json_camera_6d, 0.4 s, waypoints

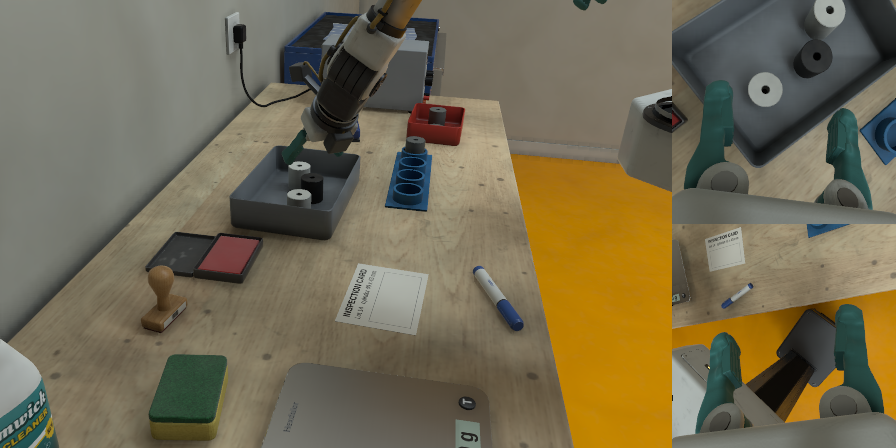R 383 -340 928, -58 78 23, 8 -23 97, 72. L -35 -114 975, -32 46 83, 87 -20 45, 72. Camera 484, 4 -88 -47
{"right": {"position": [0.383, -0.340, 0.928], "rotation": [-0.810, -0.583, -0.067, 0.083, -0.227, 0.970], "gripper": 0.072}, "left": {"position": [-0.035, -0.114, 0.975], "rotation": [-0.368, -0.866, 0.337, 0.872, -0.196, 0.449], "gripper": 0.072}}

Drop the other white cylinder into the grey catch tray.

{"right": {"position": [0.383, -0.340, 0.928], "rotation": [-0.809, -0.584, -0.068, 0.083, -0.228, 0.970], "gripper": 0.072}, "left": {"position": [0.001, -0.135, 0.940], "rotation": [-0.370, -0.865, 0.339, 0.873, -0.199, 0.445], "gripper": 0.072}}
